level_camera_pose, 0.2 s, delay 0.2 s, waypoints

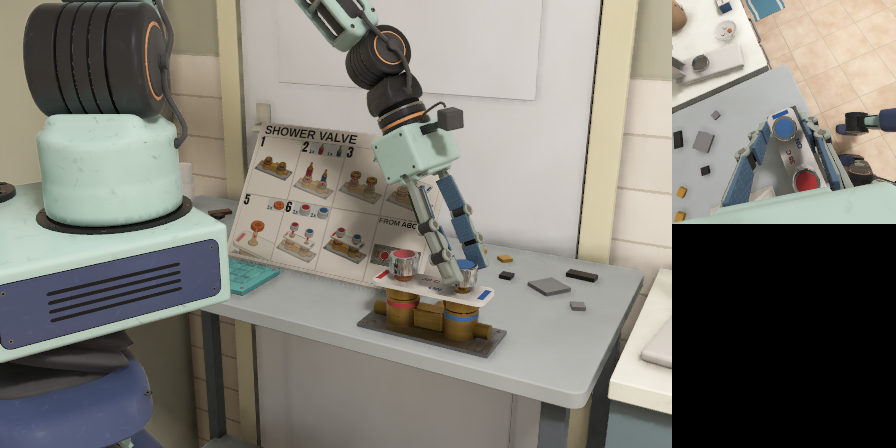R 157 342 879, 37 87 -31, -63 -1 -77, 52. Base. Camera 450, 0 31 95, 100 1 0
R539585470537587469437499423052 B500500500

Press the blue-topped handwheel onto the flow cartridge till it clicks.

R539584469527594477437500423052 B499500500
